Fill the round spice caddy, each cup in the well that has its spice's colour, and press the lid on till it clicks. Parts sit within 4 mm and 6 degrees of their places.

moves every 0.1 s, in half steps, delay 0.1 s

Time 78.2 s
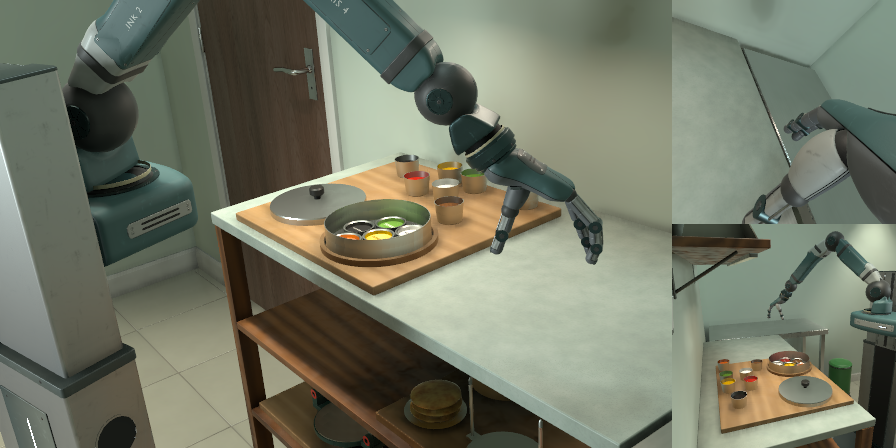C523 R554612476500600500594500466096t515488623i521606624m504606625e461503505

hold
B500500495
B498500483
B496500467
R499500497 B495500451
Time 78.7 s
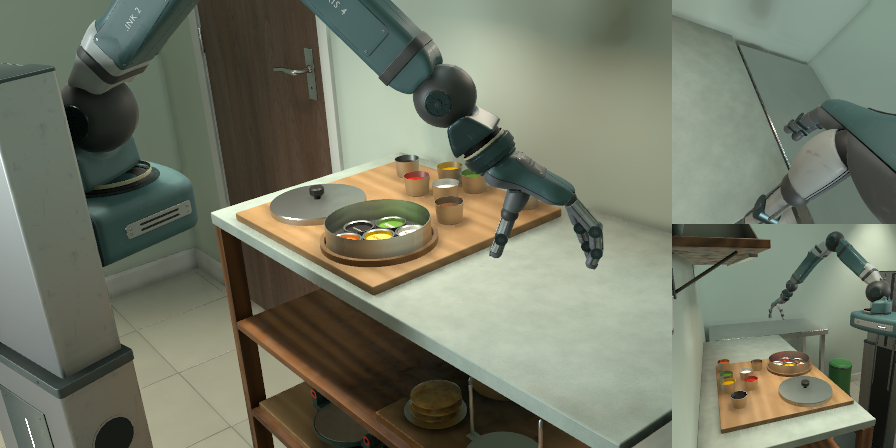C523 R551612469500600500592500462096t515488623i521606624m504606625e460503502

R498500496 B494500439
B494500432
B493500430
R500498500 B493500431
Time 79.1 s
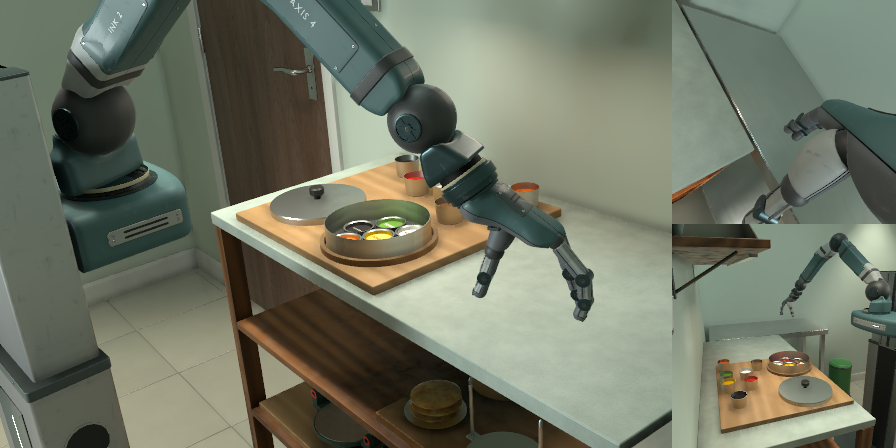C523 R538612438500600500583500445096t515488623i521606624m504606625e455503488

B493500436
B495500447
B496500461
R502500501 B498500477
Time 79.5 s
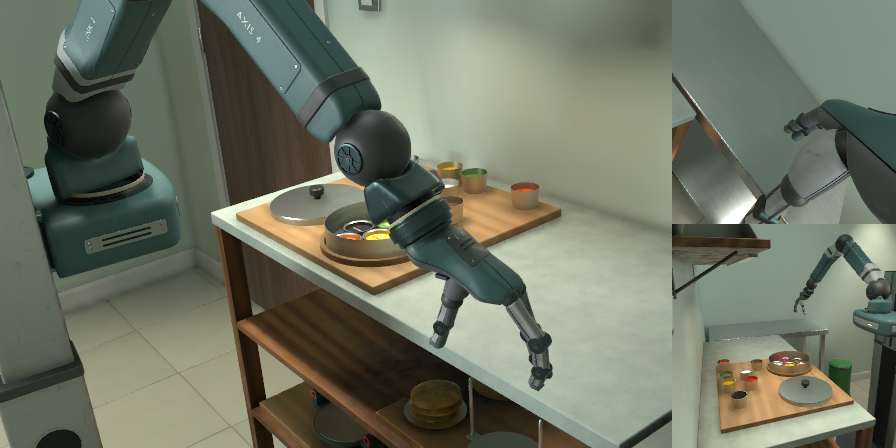C523 R522612414500600500573500432096t515488623i521606624m504606625e448503477

R502500501
R501500503
hold
hold
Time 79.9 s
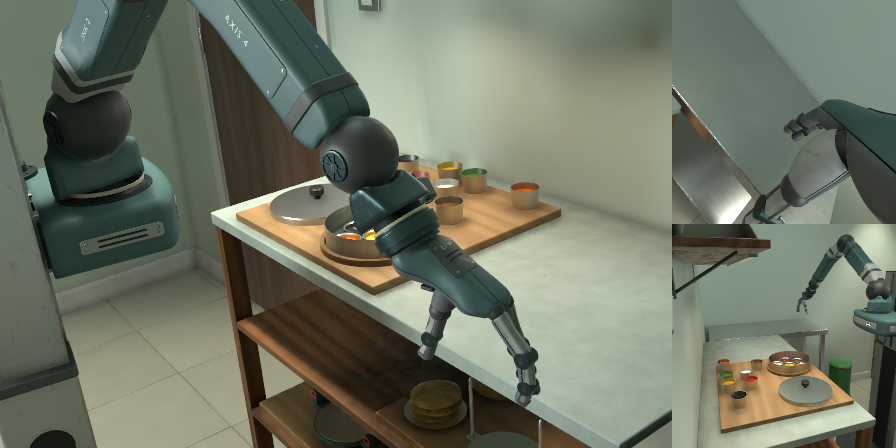C523 R521612413500600500573500431096t515488623i521606624m504606625e448503476

hold
hold
hold
Ri499500500m500496500
Ri497500500m500476497
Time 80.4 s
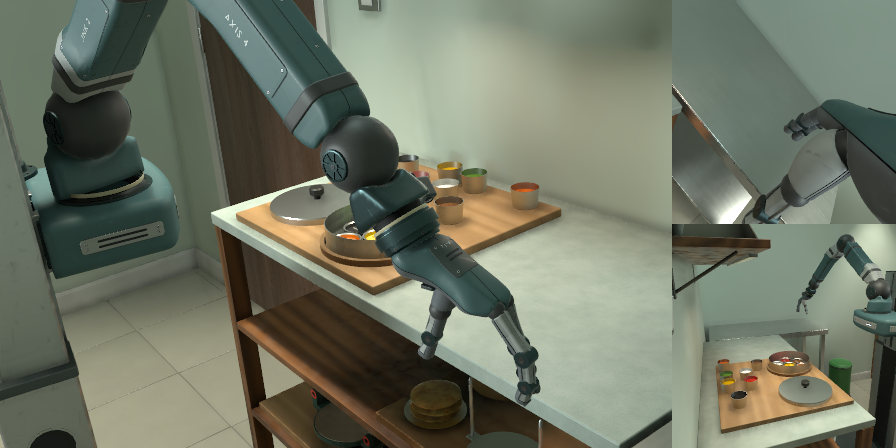C523 R521612413500600500573500431096t515488623i521606624m504605625e448503476

Ri496500500m501450480
Ri495500500m502446456
Rm502467457
Rm501488474
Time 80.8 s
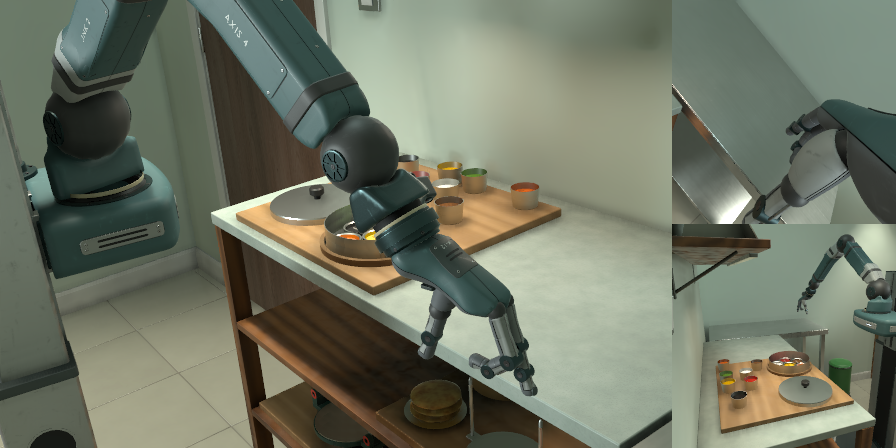C523 R521612413500600500573500431072t515488623i516605624m506546586e448503476

hold
Rm500498495
hold
Rm500500497
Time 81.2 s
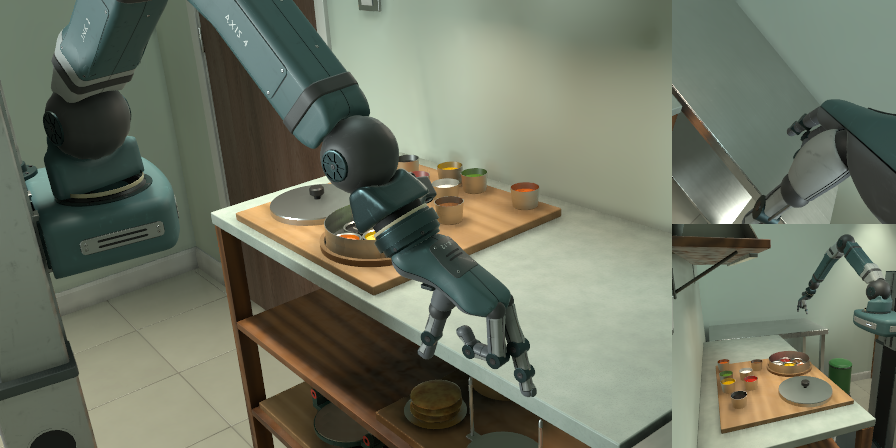C523 R521612413500600500573500431071t515488623i515605624m506543575e448503476

hold
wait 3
R503500521499494502500t500508502i500486502
R505502547496488502500t500512502i500483502
R507504577495480504500t500512501
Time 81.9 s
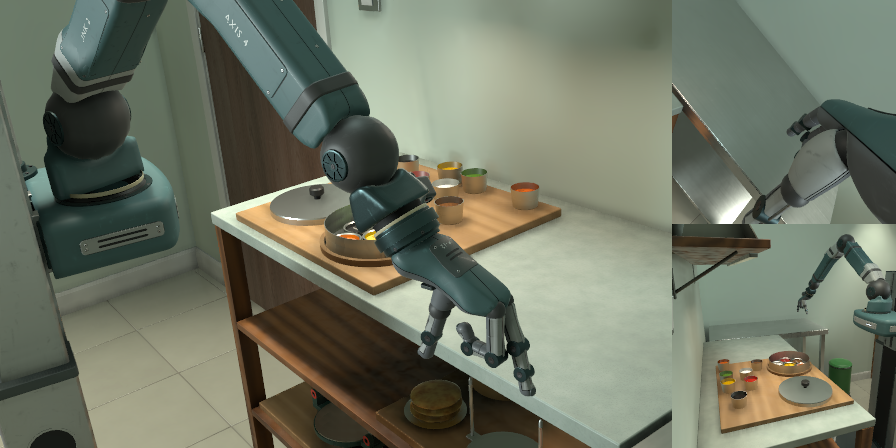C523 R521612415500600500575500433063t515492624i515597625m506544574e448501478

R512506599494472506500t500511500i500496500
R514506610491468506500t500502500i500497500
R514506613492468504500t500515500i501482499m500500498
R513506614492466504500t500505500i500495500m500500499
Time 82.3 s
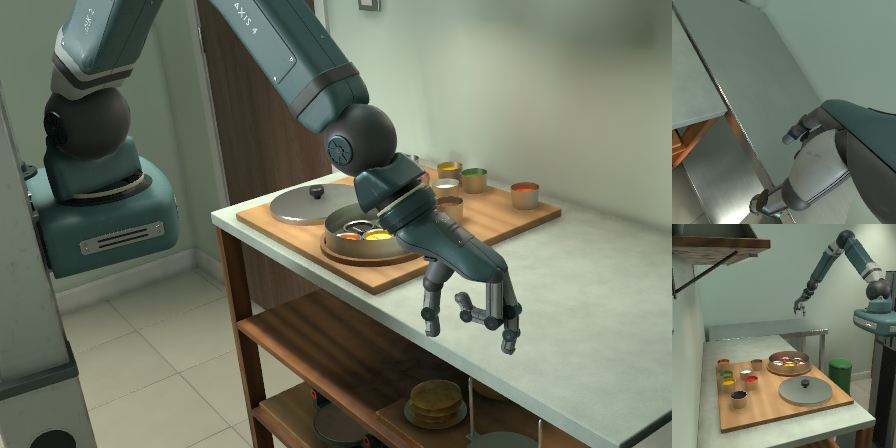C523 R523613435497600493587499450047t515503625i515587626m506544574e448497487

R513506614492464504500t501521498i501484498m500500498
R515506615491464503500t500495499i500510500m500500501
R515506615491464503500
R513506614491464503500i499513500
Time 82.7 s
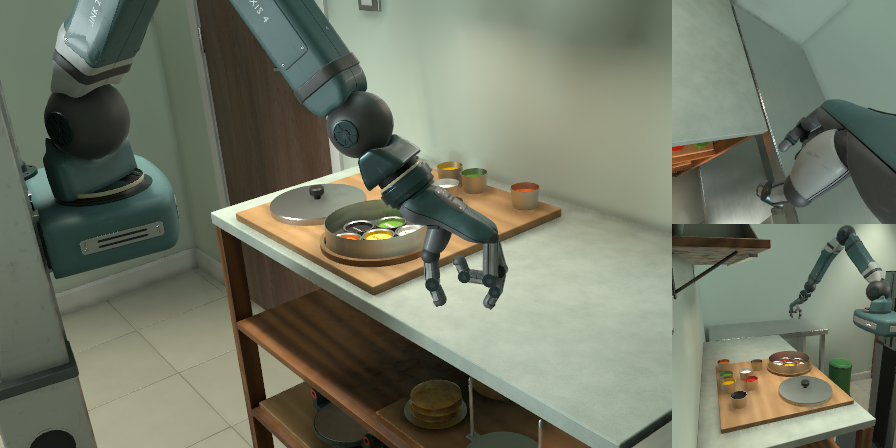C523 R525614458497599485597499474033t516513624i516580626m506544573e448494496

R512506613492464502500
R513506611492464502500
R513506611490464501500
R513506611491464499500
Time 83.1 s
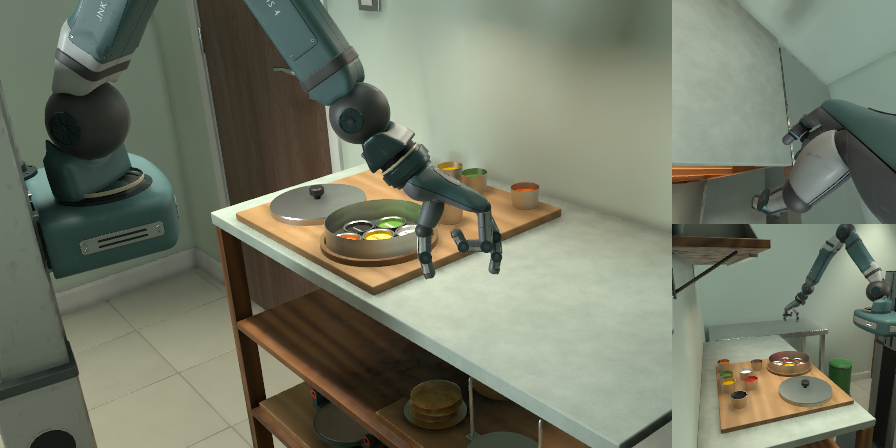C523 R528615481500597477600500500045t515506624i515588625m506544574e449492505

R511506610491464499500
R511506610491464499500
R510506612491464496500
R510506612491464496500
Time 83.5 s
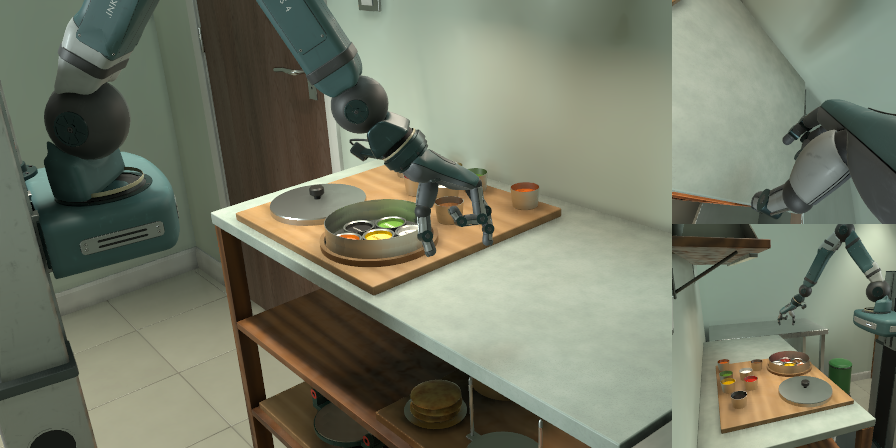C523 R530617503508595471596500527045t515505624i515589625m506544574e450492513

R509508614491464496500
R509508614492464494500
R509506614492464494500
R509506614492464494500
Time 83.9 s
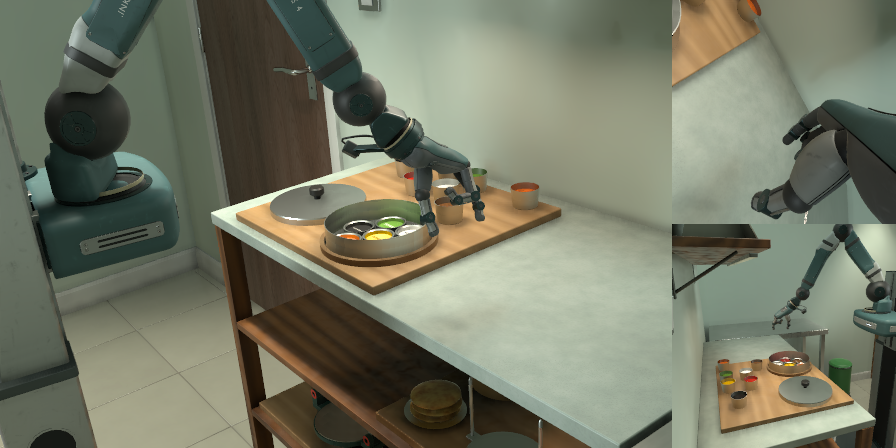C523 R533618526520593468586500552045t515505624i515589625m506544574e452494522

R510506616493466493500
R510506616493466493500
R508506615493466493500
R508508615494468491500
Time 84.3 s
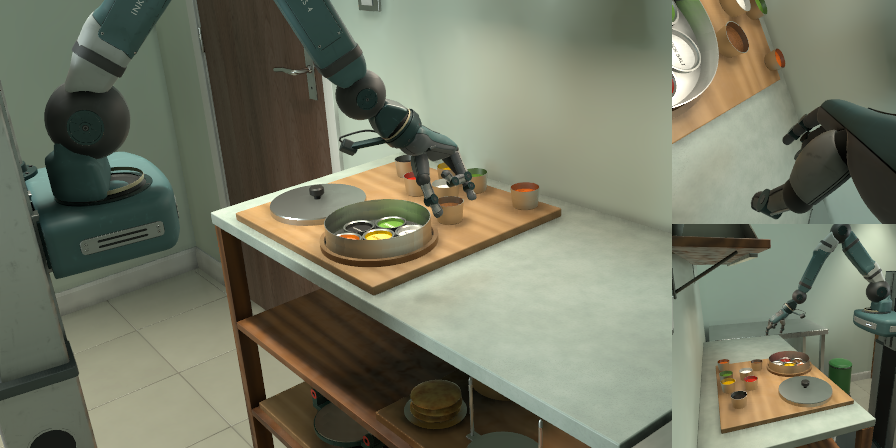C523 R535619549532589469570500572045t515505624i515589625m506544574e455497531

R509508614494470491500
R507506613496470492500
R506506611496472492500
R506506614497472491500
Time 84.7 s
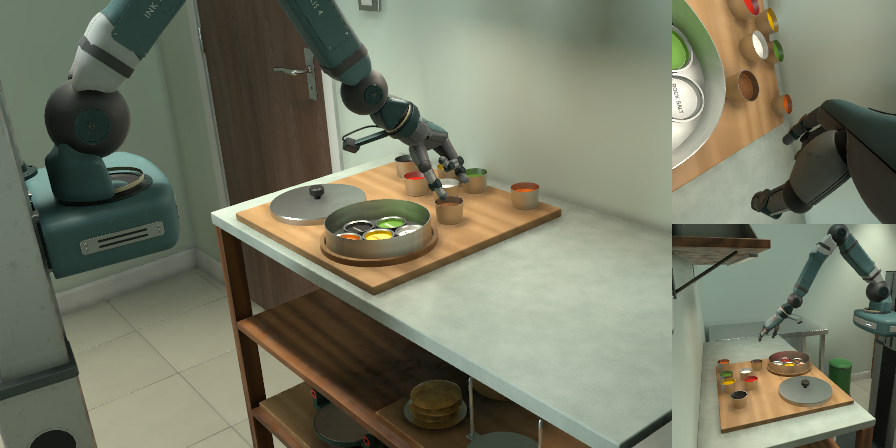C523 R538620572544586473552500585045t515505624i515589625m506544574e457501541

R507508613497474491500
R507508613497474491500
R507506613498476489500
R507506613498476489500
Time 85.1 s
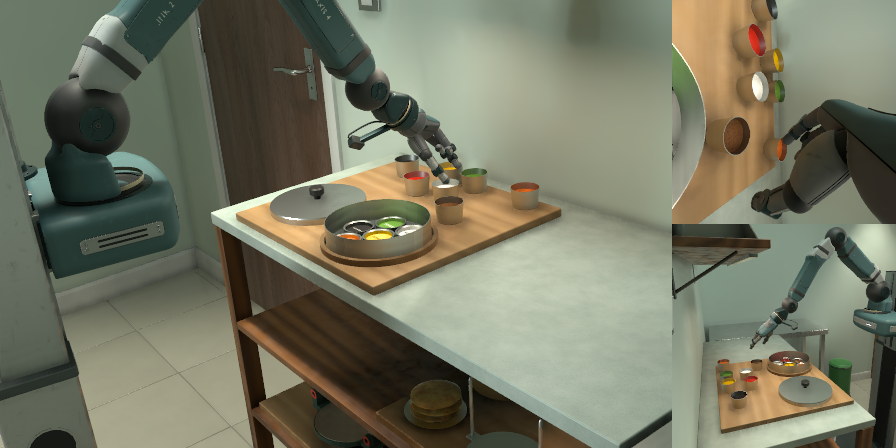C523 R540622596554582479535501594045t515505624i515589625m506544574e459508551

R507508613498478489500
R508508611499478490500
R507506610499480490500
R507508610499482490500
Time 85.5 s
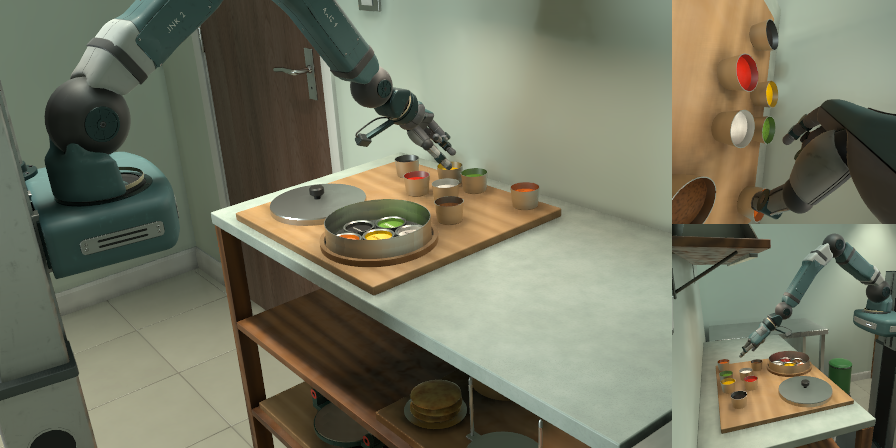C523 R543623619563577487520500598045t515505624i515589625m506544574e460517561

R507512610500482493500
R508518608501486496500
R508522601501488498500
R505528575501492498500
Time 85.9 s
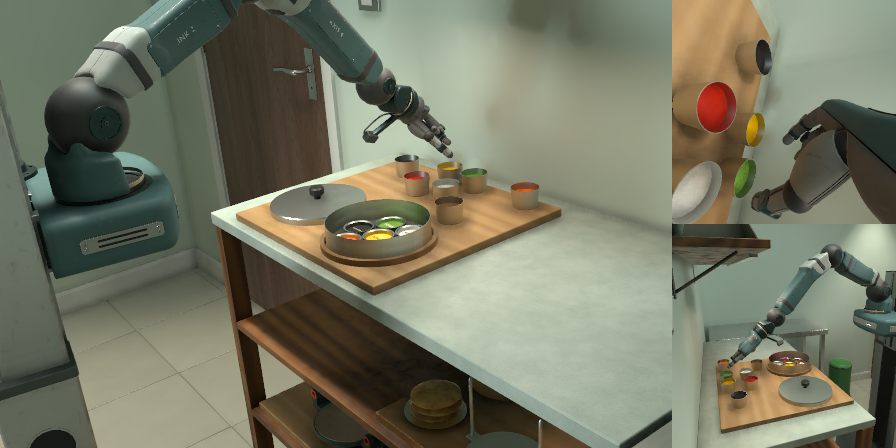C523 R545626642567574494509500600045t515505624i515589625m506544574e461530571

R502530547
R500520522500498500500
R499508509
hold
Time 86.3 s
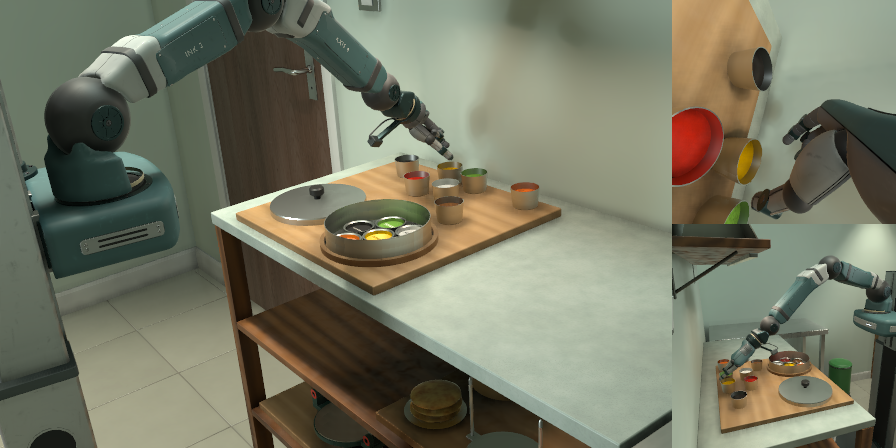C523 R546631651567574496505501600045t515505624i515589625m506544574e462537574

hold
R504520498
R507540497t500508500i500493500
R506550499t500514500i500487500
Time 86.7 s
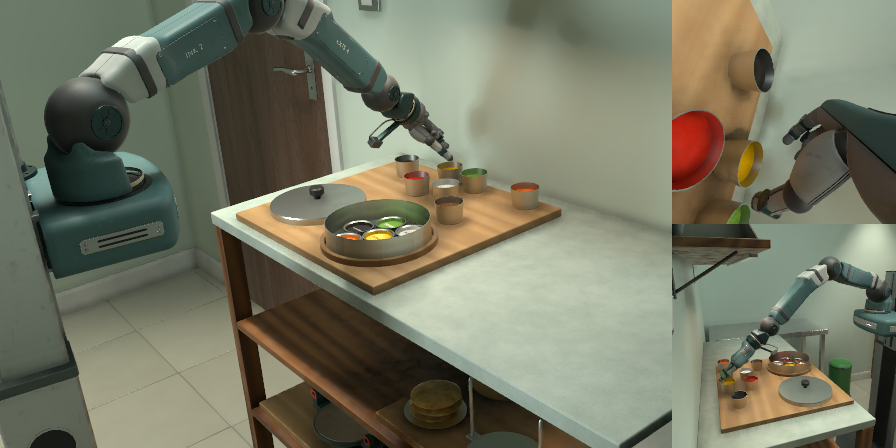C523 R546634651567574496505501600045t515506624i515588625m506544574e463540574

R503544499i500487500
R500528500t500501500i500499500
R498514499t502505500i501495500m500500499
R500502500503500499500t501506500i501493500m500500497
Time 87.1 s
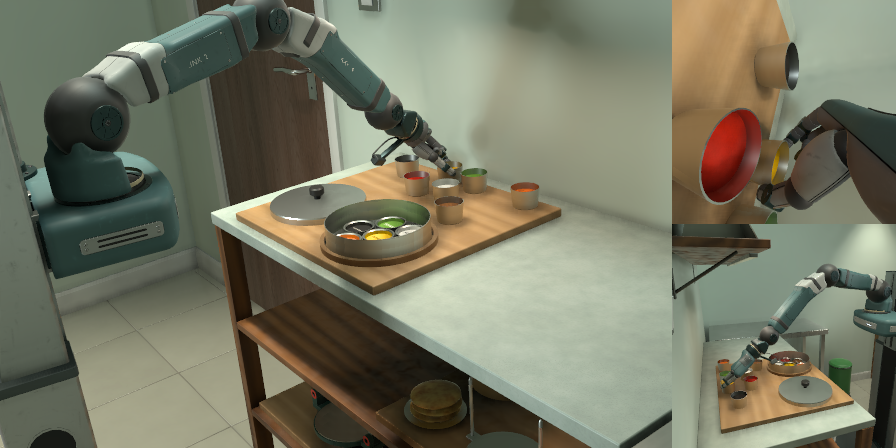C523 R547641651567574496505501600033t515514624i515580625m506544574e463545575

Rt501510499i501490499
R500500500500500500500t501511499i501489499m500500497
R500500500t501513498i501487498m500500497
Rt501514498i501486498m500500497
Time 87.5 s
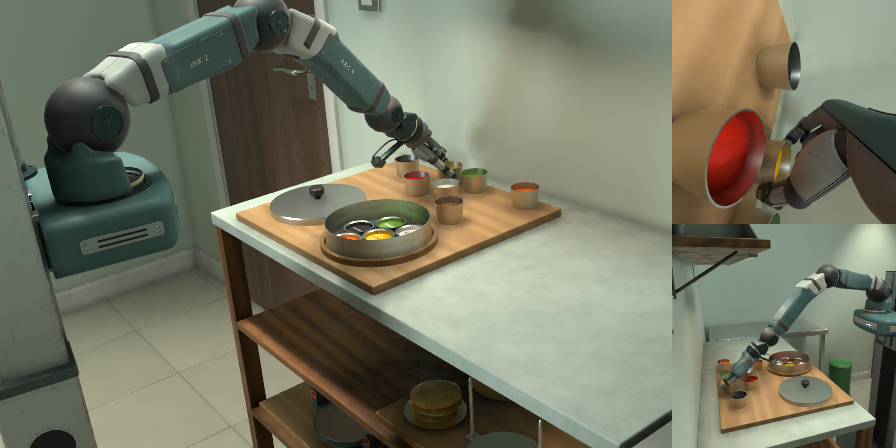C523 R546642651568574496506500600030t515515624i515578625m506544570e463545575

R500496500t501515498i502485498m500500497
R500480500t501516498i502484498m500500497
R500456500t501517497i502483497
R498426496t501518497i501482497m500501498
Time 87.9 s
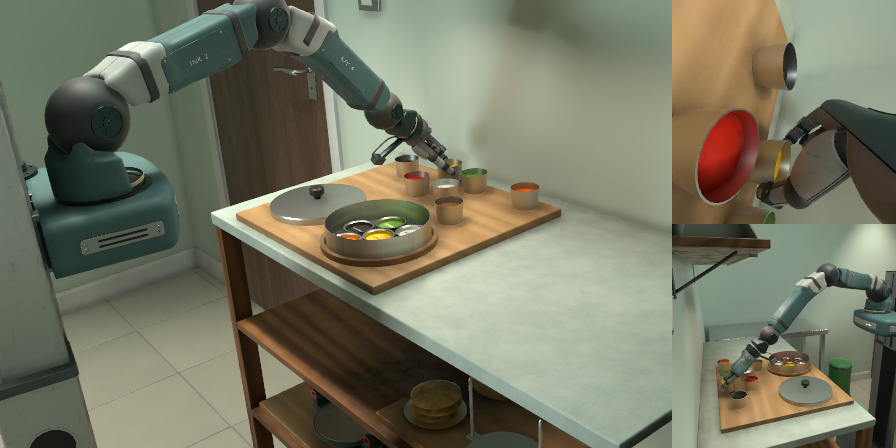C523 R547637651568574496506500600030t515515624i516578626m506544566e463542575

R491410485
R476422460500502500500t501520496i501480496m500501498
R460448433500504500500
R448474415499504502500
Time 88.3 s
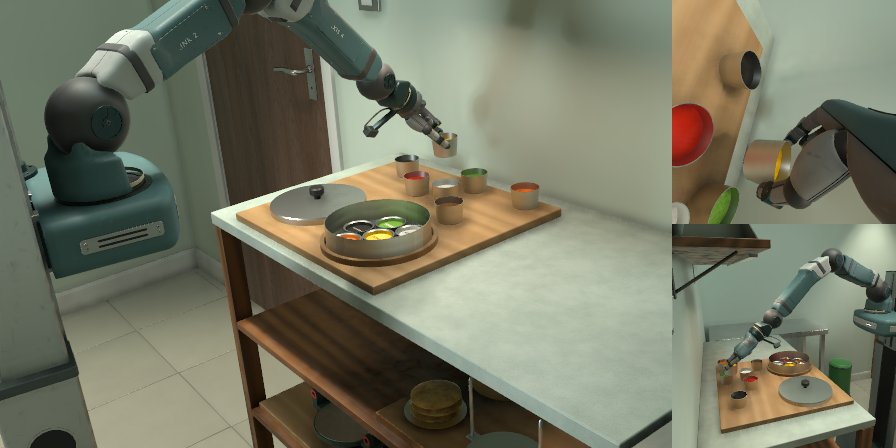C523 R541622643568573496507500600030t515516624i515578625m506545564e458524569

R445492409499504502500
R445502406500506500500
R446502404500506500500
R446502404499506502500
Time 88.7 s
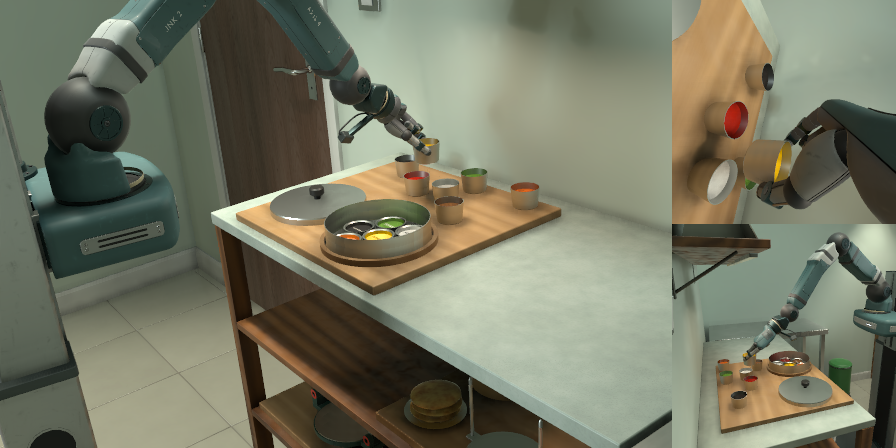C523 R529621624568573494510499600030t515516624i514578625m506545564e453511561

R446502404499506502500
R446504404499506502500
R445502406499508502500
R443502405500508500500
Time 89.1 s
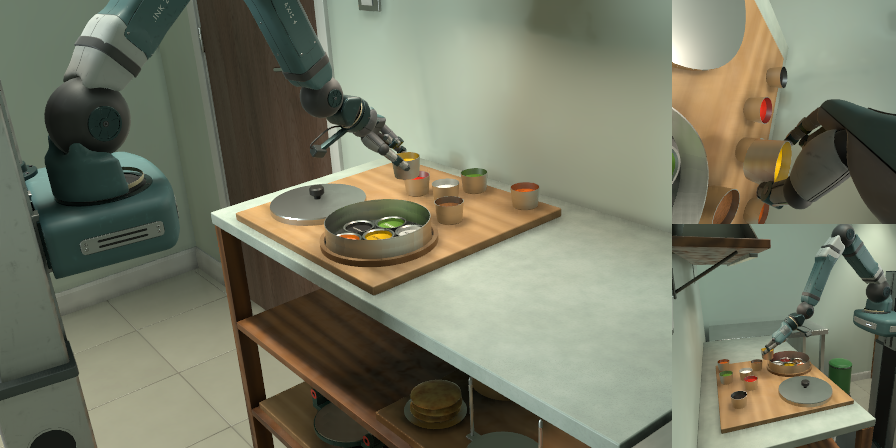C523 R517621605567574491514500599030t515516624i514578625m506545564e449502554

R446504404500508500500
R446512407499508502500
R453520414499508502500
R467530438500506500500
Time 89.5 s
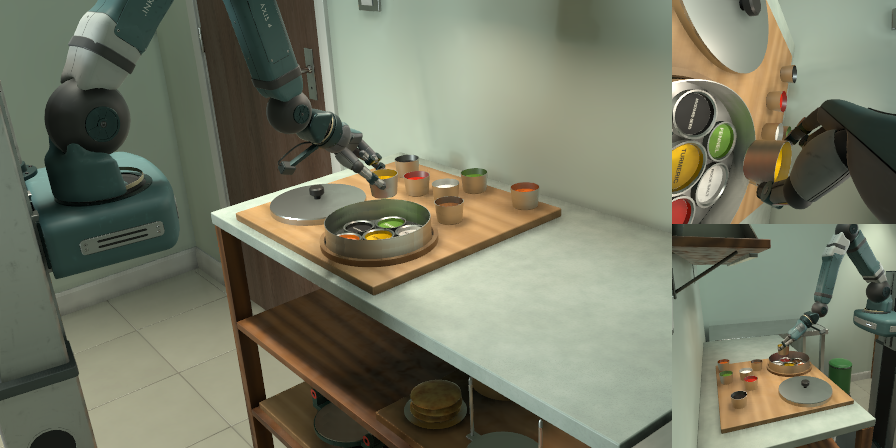C523 R505623586566574487520500598030t515516624i514578625m506545564e447497548

R483534465500504500500
R495526485
Rt500520496i503479496m500500499
hold
